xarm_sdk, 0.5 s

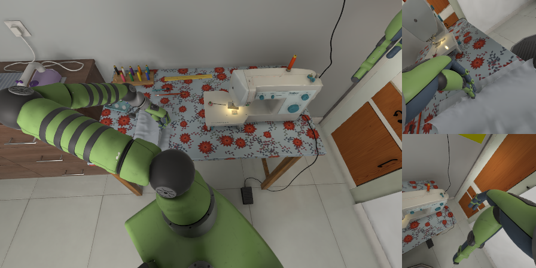R 512 96 598, 0 0 -100, 100 0 0, 118, tips 15 -28 141, 23 110 144, 6 110 144. L 191 617 50, -1 0 -100, -79 62 1, 0, tips 15 -34 146, 23 -44 143, 6 -45 144. Camera 13 57 859, 33 41 -85, 79 -62 0
right.set_servo_cartesian([511.9, 95.6, 598.2, -180.0, 0.1, 90.0])
right.set_gripper_position(850)
right.move_thumb(15.1, -27.7, 140.8)
right.move_index(23.2, 110.2, 143.8)
right.move_middle(6.2, 110.4, 143.8)
left.set_servo_cartesian([191.0, 617.0, 50.2, 179.5, -0.3, -128.0])
left.set_gripper_position(0)
left.move_thumb(14.5, -33.6, 145.8)
left.move_index(23.0, -44.3, 143.3)
left.move_middle(6.3, -44.8, 143.6)

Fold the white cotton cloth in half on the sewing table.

right.set_servo_cartesian([511.7, 95.6, 598.1, -180.0, 0.1, 90.0])
left.set_servo_cartesian([208.4, 603.6, 25.1, 179.9, 0.1, -128.1])
left.move_thumb(15.5, -41.8, 145.4)
left.move_index(21.9, -41.5, 141.8)
left.move_middle(6.2, -43.8, 142.5)
